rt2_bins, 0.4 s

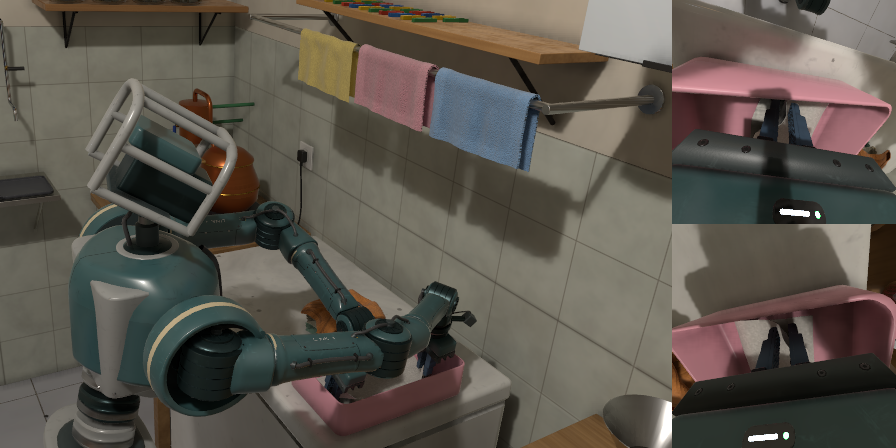R 637 -59 32, 11 20 -97, 2 -98 -20, 14. L 396 -47 30, -1 29 -96, -1 96 29, 14. Base. Camera -287 -1049 927, 51 77 -39, 85 -52 8

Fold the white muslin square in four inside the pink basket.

0 128 122 132 128 128 128 213 128 122 131 128 128 128 216 128 128 128
